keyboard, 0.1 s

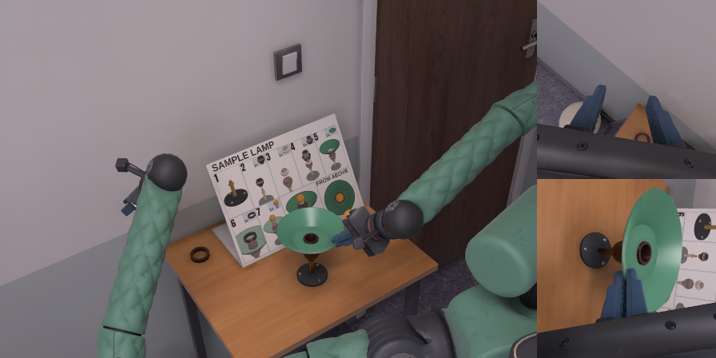R 97 1060 1109, -65 64 40, -55 -77 33, 3. L -394 934 1147, -56 71 43, 52 -10 85, 51. Camera 1220, -4 61 79, 100 7 0

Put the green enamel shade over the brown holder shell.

R> f4 s1 x3
